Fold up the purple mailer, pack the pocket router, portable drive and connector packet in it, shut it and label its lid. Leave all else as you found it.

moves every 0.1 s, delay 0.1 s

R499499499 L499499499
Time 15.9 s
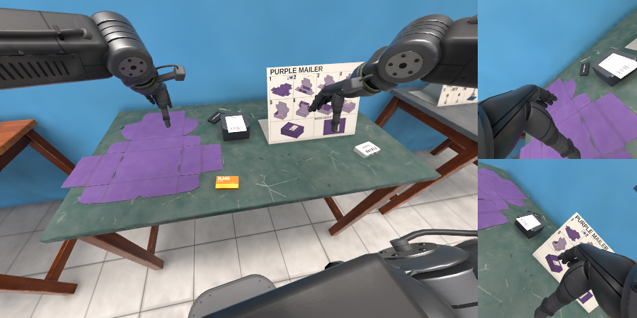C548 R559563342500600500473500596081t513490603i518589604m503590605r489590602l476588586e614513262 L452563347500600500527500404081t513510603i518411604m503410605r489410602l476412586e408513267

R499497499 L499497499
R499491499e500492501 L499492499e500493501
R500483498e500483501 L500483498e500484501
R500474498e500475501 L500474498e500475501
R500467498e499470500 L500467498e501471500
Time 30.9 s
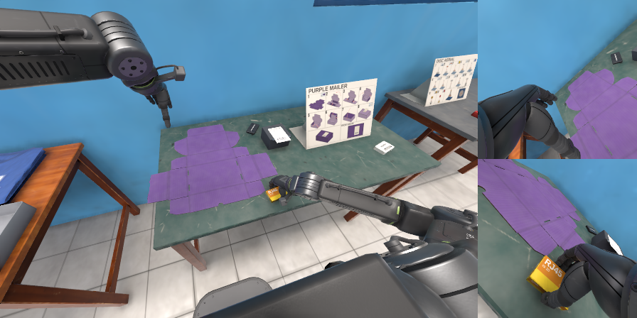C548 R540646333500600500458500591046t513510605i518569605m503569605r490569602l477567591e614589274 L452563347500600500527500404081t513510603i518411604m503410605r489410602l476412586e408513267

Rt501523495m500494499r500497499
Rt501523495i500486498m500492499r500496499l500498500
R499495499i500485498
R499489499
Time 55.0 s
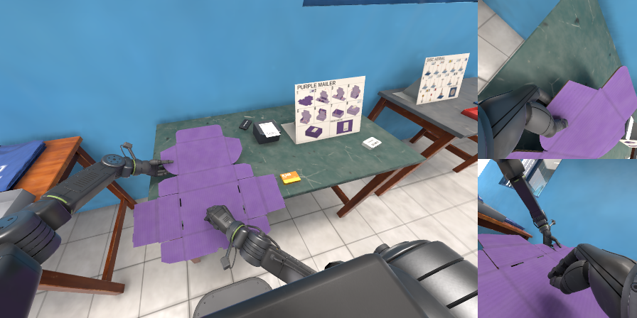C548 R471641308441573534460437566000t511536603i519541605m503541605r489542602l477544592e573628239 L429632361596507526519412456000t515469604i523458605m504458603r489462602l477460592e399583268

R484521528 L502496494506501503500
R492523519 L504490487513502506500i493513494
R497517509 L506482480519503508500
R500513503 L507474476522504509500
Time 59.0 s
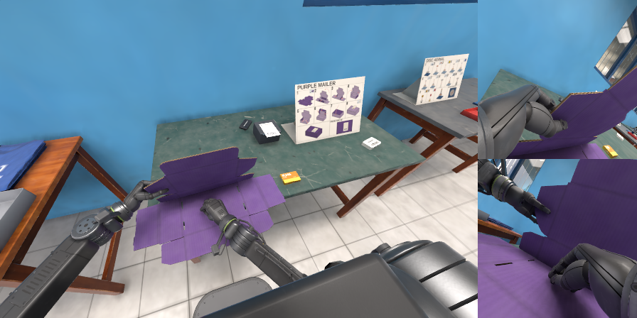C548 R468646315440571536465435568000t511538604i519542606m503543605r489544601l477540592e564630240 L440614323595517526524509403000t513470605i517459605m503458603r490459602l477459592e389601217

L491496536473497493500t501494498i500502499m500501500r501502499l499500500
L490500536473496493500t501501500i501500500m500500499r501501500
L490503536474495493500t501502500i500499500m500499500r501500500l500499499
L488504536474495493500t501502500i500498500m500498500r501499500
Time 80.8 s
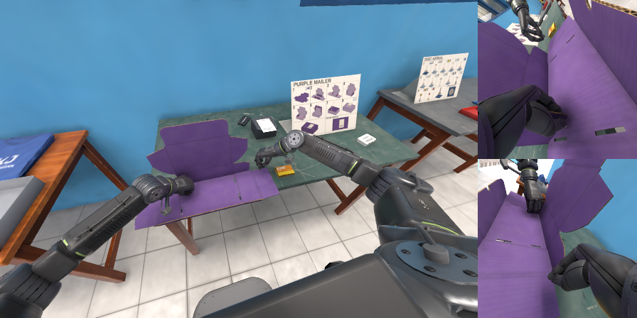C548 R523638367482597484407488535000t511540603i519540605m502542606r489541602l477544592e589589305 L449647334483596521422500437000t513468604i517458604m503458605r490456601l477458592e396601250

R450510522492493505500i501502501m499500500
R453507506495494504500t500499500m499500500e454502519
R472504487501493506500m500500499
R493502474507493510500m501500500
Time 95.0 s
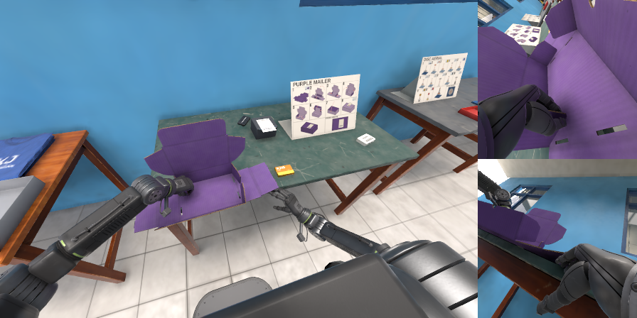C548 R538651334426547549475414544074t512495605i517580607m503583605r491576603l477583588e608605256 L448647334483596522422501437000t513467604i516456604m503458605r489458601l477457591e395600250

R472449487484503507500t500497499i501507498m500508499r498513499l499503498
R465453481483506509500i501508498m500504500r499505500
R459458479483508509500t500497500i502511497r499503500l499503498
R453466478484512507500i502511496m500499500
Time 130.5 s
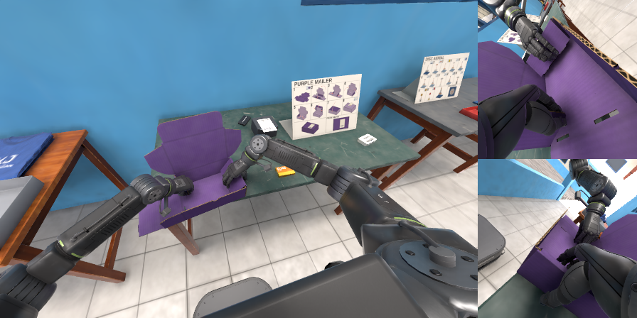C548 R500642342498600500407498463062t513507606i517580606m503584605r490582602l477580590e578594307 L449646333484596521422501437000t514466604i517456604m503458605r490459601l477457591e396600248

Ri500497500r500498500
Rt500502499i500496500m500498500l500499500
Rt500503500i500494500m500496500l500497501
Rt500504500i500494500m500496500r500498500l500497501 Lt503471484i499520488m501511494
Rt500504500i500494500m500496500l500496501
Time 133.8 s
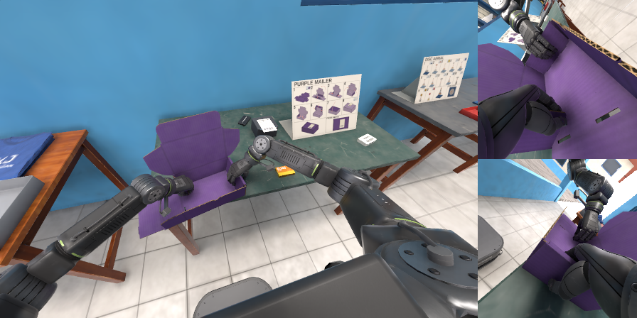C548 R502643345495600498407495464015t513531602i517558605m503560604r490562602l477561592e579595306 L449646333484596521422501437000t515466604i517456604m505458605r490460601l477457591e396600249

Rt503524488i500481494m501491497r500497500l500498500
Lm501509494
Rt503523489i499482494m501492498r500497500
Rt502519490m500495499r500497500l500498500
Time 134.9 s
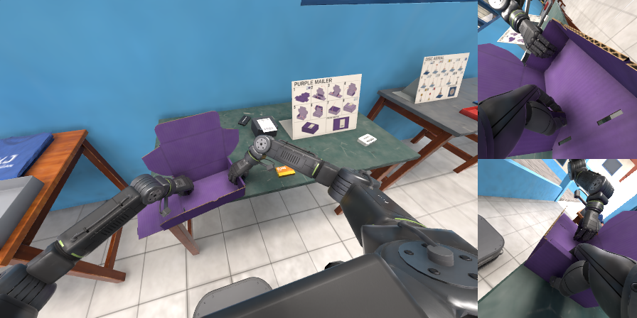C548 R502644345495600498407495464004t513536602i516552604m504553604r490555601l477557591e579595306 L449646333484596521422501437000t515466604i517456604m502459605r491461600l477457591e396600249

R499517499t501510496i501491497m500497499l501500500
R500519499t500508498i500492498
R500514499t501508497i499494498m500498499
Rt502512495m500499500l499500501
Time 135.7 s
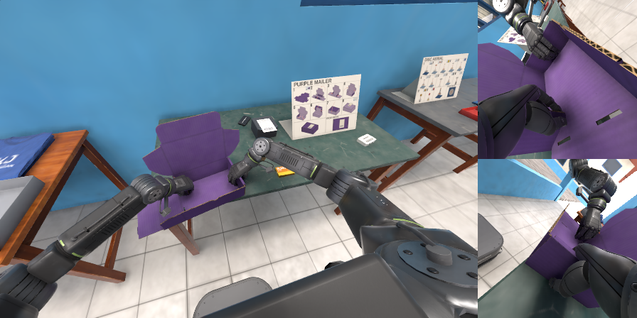C548 R502646346495600500407495464006t512533603i517550604m504553604r490555601l476557592e578596307 L449646334484596521422501437000t515466604i517456604m502459605r491461600l477457591e396600250

R501512499i500496499 Lt501471484i499521488m503508495
Rl501499500
hold
Rt501510497 Lm498510494r499500500
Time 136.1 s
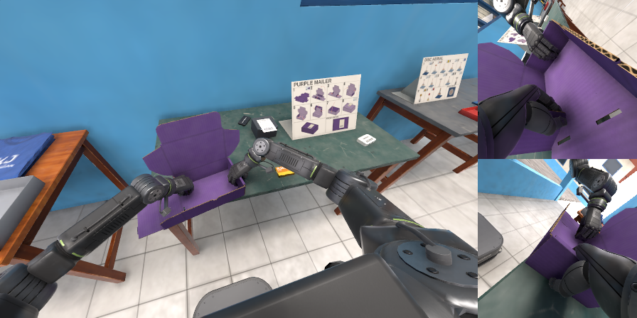C548 R501646346494600500407495464006t513533603i517550604m504553604r490555601l477556592e578597307 L449646334484596521422501437000t515467604i517456604m507459605r491461600l477457591e396600250

R502511499l500499500
hold
Rt503518492i500491497m500497499r500499500l500499500 Lt500484494i499511495m499505497
Rt504528484i500486494m500494497r500497500l500498499 Lt501500500i500501500m501500500
Ri500485493 Lt500501500i501499500m502499500r500499500l500499500
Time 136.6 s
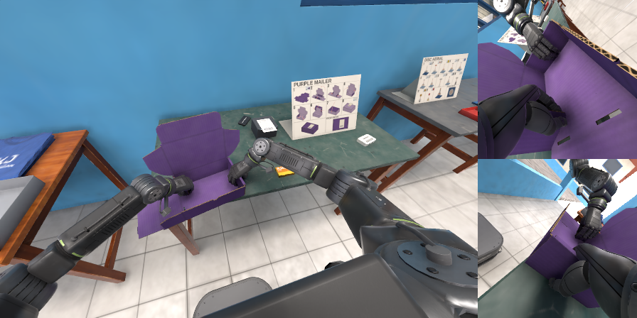C548 R502646346495600501407495464004t513534603i518550604m504552604r490554601l476555592e578597307 L449646334484596521422501437000t514467604i516456605m504458605r489460601l477457591e396600250

Rt505529483i499484493m500494497 Lt500501500i501498500m502498500r501498500l500498500
Rr500497499 Lt500501500i500498500m501498500r501497500l500497500
Ri498485494r500496499l501499500 Lt500502500i500497500m501497500r501496500l500496500
Lt499508499i500490500m500493499r500491500l499490500
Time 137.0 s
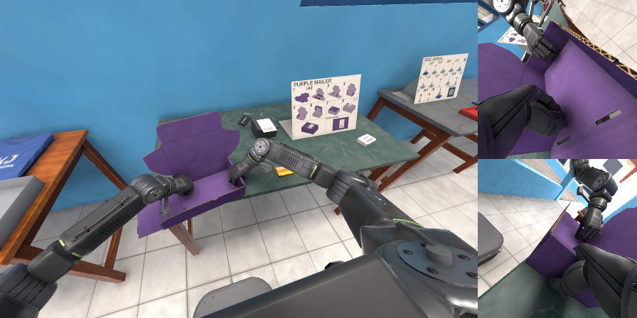C548 R502646346495600501407495464004t513534603i517550604m503552604r490553602l476554591e578596307 L449646334484596521422501437003t515470605i517454605m506455605r490458600l477455591e396600250

Lt498516499i500486500m500485501r499483501l498485501
Lt498520499i500485501m499487501l499485501
Lt498517499m498491500r500490501l500489501
Lt499512499m498493500r500492501l501493500
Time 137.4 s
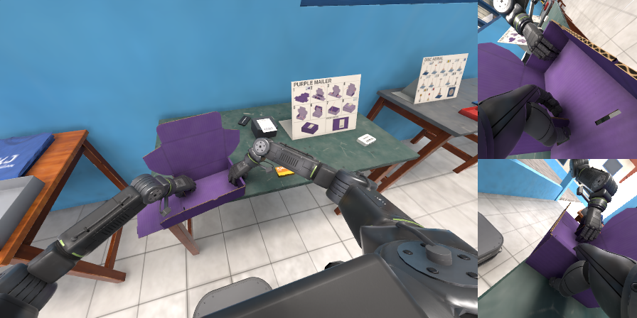C548 R501646346495600500407495464004t513534603i518550604m503552604r490553602l477555591e578596307 L449646334484596521422501437035t513488604i517439605m506441606r490442601l476438592e396600250

Lt500500501i500497500m498495499
L500497500t500495501
L500492500t501490500i500503499m499501499
L500481500t502479497i500512498m500508499r500505500l500506500
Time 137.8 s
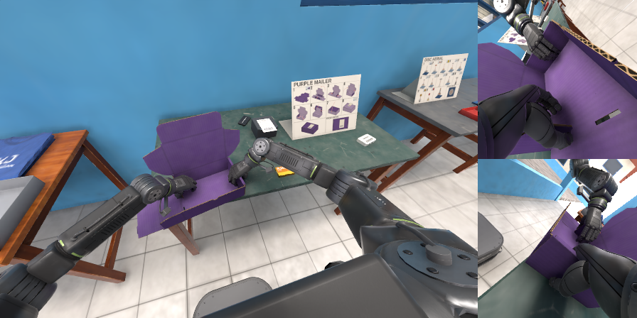C548 R502646346494600500407495464004t513534603i518550604m503552604r490553602l477555591e578597307 L449644333484596521422501437035t513486604i517438605m504438605r490436602l477435592e396600250

L501468501t503469492i500518496m500512498r500508500l500508500
R501508499t502515493i499492497m500497499r500498500l500499500 L501458501t500502501i500496501m500498501r500499500l500499500
R501502499t500499500i500499500m500499500r500499500l500499500 L501452501t498513503
R501490499i500501500m500501500r500501500l500501500 L501455495502498498500t498514504i500498502m500502501r500505500l500505500
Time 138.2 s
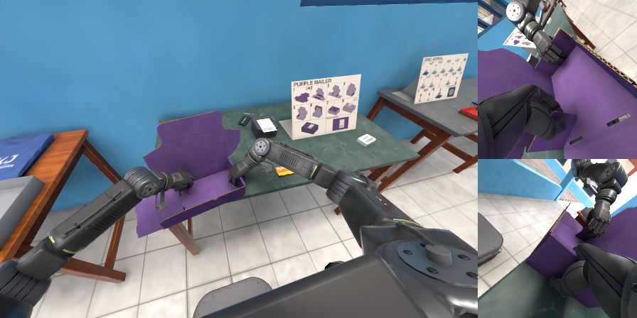C548 R502646345494600500407495464005t512533603i517550605m503552604r489553602l476555592e578596306 L449633333484596521422501437024t513477604i517442605m504440605r490438602l477437592e394596251

R501472499t500499500i500502500m500502500r500502500l500502500e507485507 L503463485508496494500i500504500m500505500r500505500l500504500
R501455499t500499500i500502500m500503500r500503500l500503500e510475511 L505474473513493491500i500505500
R501444497t500499500i500503500m500503500r500504500l500504500e512466514 L505482464516491489500i500505500m500505500r500506500l500505500
R492450497499504498500t500496501i500497500m500497501r500495500l501495500e504469515 L503489460517491487500m500505500l500506500
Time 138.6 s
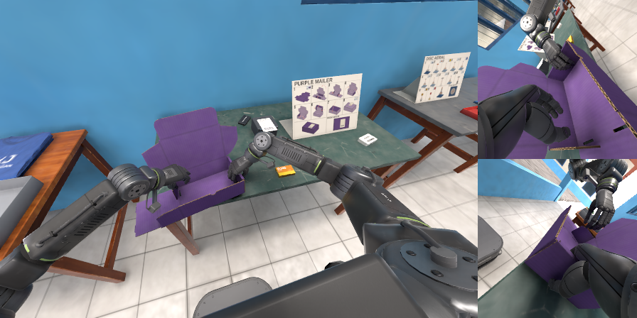C548 R502633345495600499407495465011t512530603i518553605m503555604r489557602l476558592e581590308 L450622325490594533428517432022t513481605i517447605m504447605r490446603l476443592e389595242

R477467498499510494500m500497501r500495500l501495500e490477516 L502494459517491487500i500505500m500505500r500506500
R465486498499517491500t500497501i500497501 L501498459517491486500i500505500m500505500r500506500l500507500
R461501497500521491500i500497500m500496500r500495500l500495500 L501501458517491486500i500505500m500505500r500506500l500506500
R463512495500524492500t500499500i500496500m500496500r500495500 L501503456517491486500i500505500m500505500r500506500l500507500
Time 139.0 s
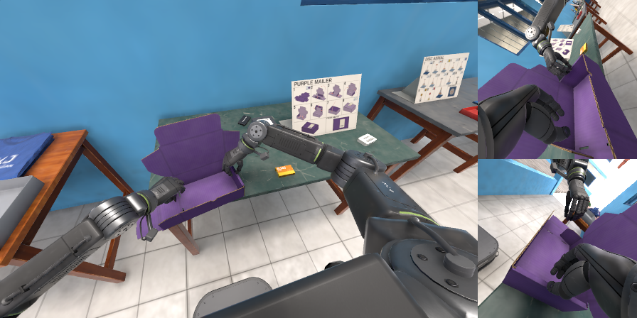C548 R494628344503600498402503479013t512525605i518550605m503551605r489551602l477552592e577584313 L451621315499588548438537431017t513481605i517452606m504452605r490452603l476450592e386597223

R467521493501525493500i500495500m500495500r500495500l500495500 L501506455517490486500i500506500m500505500r500506499l501506499
R471535493501522495500t501501500i500496500m500495500r500495500l500495500 L501510455517490486500t500496500i500504500m500501500
R473553494500516497500t503506499i500495500m500495500r500495500l500495500 L500516457516490486500t501486498i500505498m500502499
R478566495499509499500t506513500m500495500 L498523461516489486500t500495500i500502500m500502500r500501500
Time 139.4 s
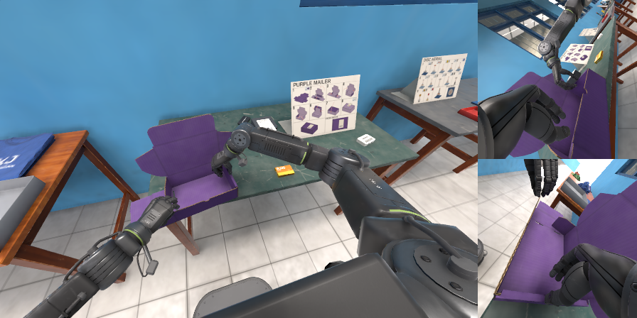C547 R484630345512599499401512502028t503503604i518544606m503545605r489544602l477545592e569585318 L451623301507575566456562435004t513474604i517459605m504456605r490458602l477456591e393603201

R501501505500500502500t510523500i500499500m500501500r500496500l500496500 L499499512496502503500t500493500i500501500e491495517
Rt509526499i500499499m500501499 Lt500496501e471486545
Ri500500499 Lt500495500m500501500
R499503502 Lt500494500
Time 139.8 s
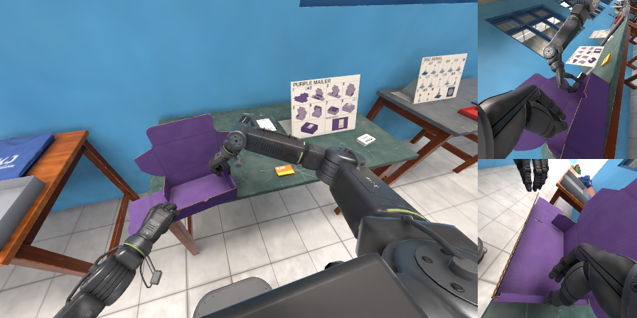C548 R484629344512599499401512502018t510513605i518542604m503545604r489541602l476542592e569584315 L451623304506578562452557433000t513469605i518458605m504458605r490458602l477456591e393603200

Rt503517498 Lt500494500
Rt503523495i499496498m500498499 Lt500494500
Rt505533489i499489495m500495498 Lt501487495i499507497m500503498
Rt506537483i499485492m501492496 Lt502484493i499509496m500504498
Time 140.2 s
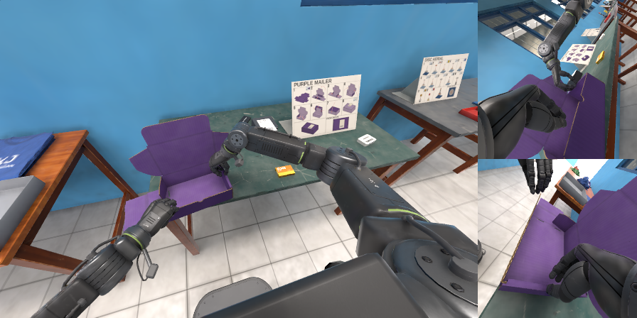C548 R484629344511599499401511502000t512529603i517536602m503542603r489543603l477542592e569584316 L451622304506579561451556433000t512464605i517458606m503459605r490458602l477456591e391602203

Rr502493497 Lt501492497i500506498m500502499
R501505500499500500500t505528485 Lt501497499i500503499m500501500
R500503499t505527485 L497502499501500499500i500503499
R494494497499502502500r501494497 L483509498504501496500t500498499
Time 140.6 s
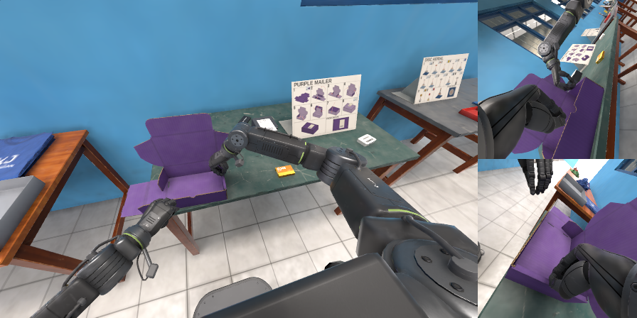C548 R483629344511599499401511502000t511532602i517537602m504541603r490543603l477542592e569584316 L450623304506578562451556433000t512465604i518458605m503459605r490458602l477456591e391601203

R485486496500505504500 L467517495507502492500
R472489494501510505500 L455523492509503489500
R464499494501515504500t507525486i499486493m500492497r500499499l500502500 L449525489510503488500
R463517496500519501500 L449525489510503488500
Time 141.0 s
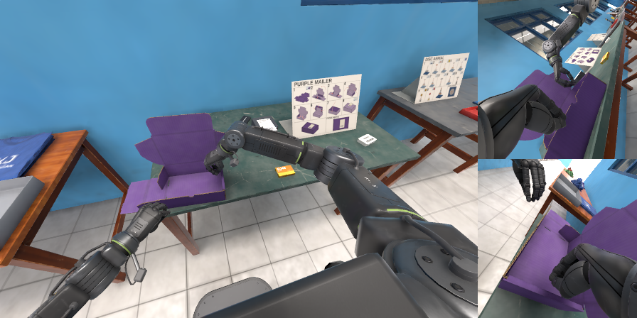C548 R476626343507600499401507511000t510536601i517538603m505542603r491537600l477542592e566585316 L439628302516572567456566440000t512466604i518459605m503459605r490458602l477456591e391597193

R472523499500517499500t503498504i501504503m498500502r499505502 L458520491508502491500
R484518500t502498504 L474513494
R494509500t502500503i500504502 L488506497
Rt503506498i499497499m500498499
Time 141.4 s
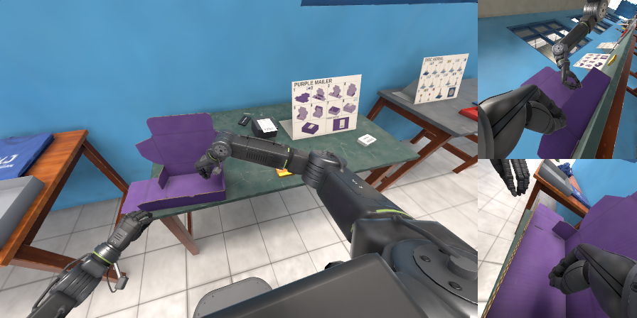C548 R469632343508600497404508525000t511534605i518542606m503543605r490542602l476544592e560588316 L429634300523566572460573445000t512466604i518459605m503459605r490458602l477456591e393597189

Rt502505498i500497499
Rt502504499
Rt502504499m500498499
hold
R498508500500501499500i499498499 L497503500501500499500
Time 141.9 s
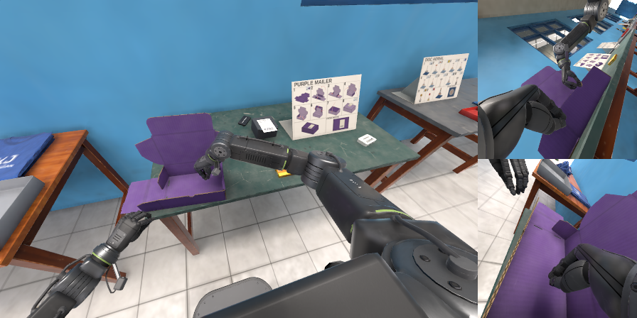C548 R469632343507600497404508525000t511535604i518541605m504542605r490542602l476544592e560588316 L428634300522566572460573445000t512466604i518459605m503459605r490458602l477456591e393597189

R495520501500503499500 L492509500503500497500i501500500
R491530502500504498500 L488514501504500495500
R490535502500504498500t502505499 L486516502505501494500
R491535501500503498500 L485512515503504495500t500497499
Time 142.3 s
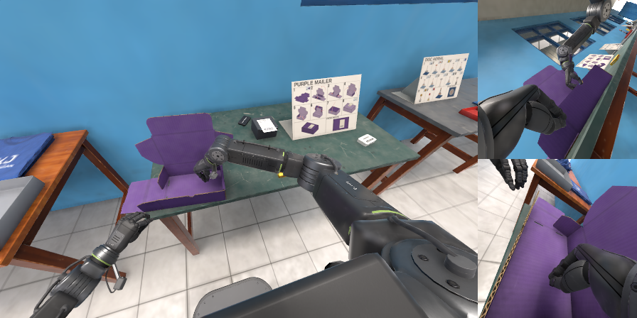C548 R467640343509600497405510528000t511534604i517540605m504542605r490542602l476544592e555591315 L425637301525562574463577448000t512466604i519459605m503459605r490458602l477456591e395600190

R494534501 L483506531500509497500
R497526500t502504499i501500500 L486501543496514499500
L489498546493518500500i499500500
Rt502507498i500499500 L495497542491520501500
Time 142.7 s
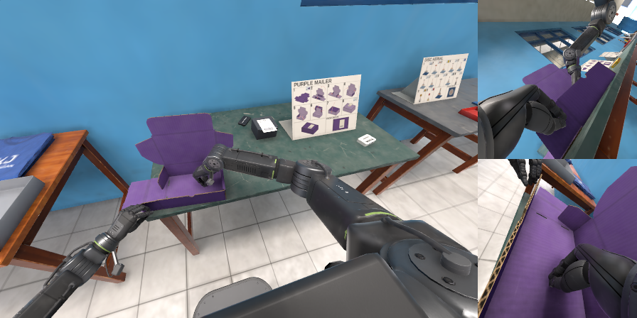C548 R465647344510599497405511530000t511533605i518540605m504541605r490542602l476544592e552594314 L421639313537562569459578452000t512466604i519459605m503459605r490459602l477456591e389600206

Rt503514495i499496498m500497499 L500497537489521502500
Rt504521491i499492496m500495498 L505497531487521504500t501496498i500501499
Rt506531483i498486493m501493496 L510497525486520506500
Rt507536478i498484491m501492495 L514497520486520507500m500499500
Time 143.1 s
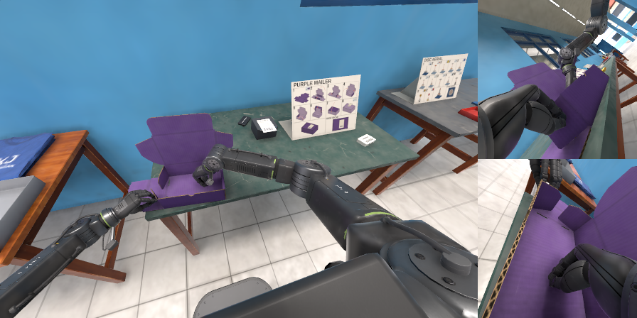C548 R465647345510599497405511530000t511534604i519537604m504540604r490542602l476544592e551594314 L423639323549571551446571454000t512467604i518460605m503460605r490458602l477456591e384595225

Ri497486492 L516497517486519509500
L518498514486519510500
Rt507532480 L519498512486518511500t501495499
L521498509486518512500
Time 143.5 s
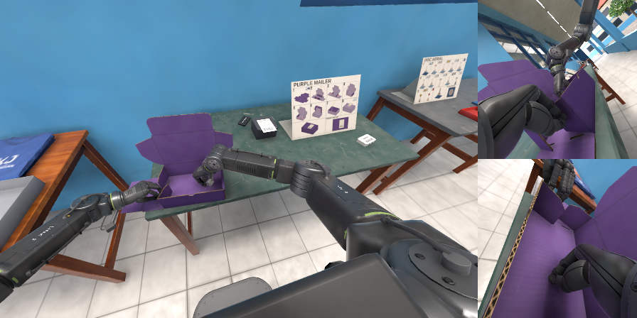C548 R465647344510599497405511530000t510538603i517536603m504540604r490542602l476544592e551594314 L429638327550583525428556458000t511467604i518461604m503459605r490458602l477456591e384590239

L523498506486517512500
L524498504486517513500
L525498501486516514500
L526499496485516513500t501496498i501498500
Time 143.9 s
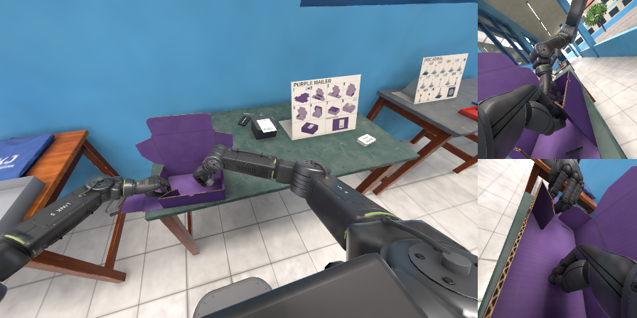C548 R464647344510599497405511530000t510538603i517536603m504540604r490542602l476544592e551594314 L436638327540592503414539466000t511467604i518461605m503459605r490458602l477456591e387585250

L527499492485515512500
L516494494491509507500
L501487500499501501500
L491477505505495497500
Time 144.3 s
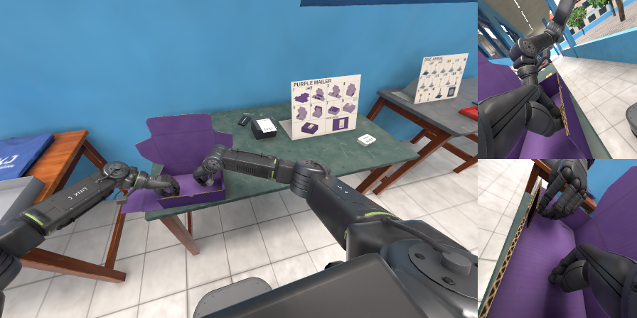C548 R464647344510599497405511530000t510538603i517536603m504540604r490542602l476544592e551594314 L441637325533594491409529471000t511467604i518461605m503459605r490458602l477456591e388582256

L487469505506494496500
L477468498505495497500i500498500
L465471489
L453482480501499499500
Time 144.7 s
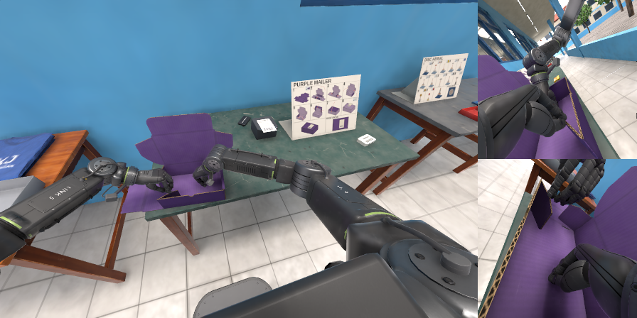C548 R464647344510599497405511530000t510538603i517536603m504541604r490542602l476544592e551594314 L432626324536593499412534467000t511467604i518460605m503459605r490458602l477456591e384578251

L448492474
L455503475502496497500t500503501i501492502m500494502r499493502l498494502
L466510479504489494500t500519502i501476504m500483503r499482503l497482503
L477516484507484492500t500533501i501463502m500468501r499468501l498469500
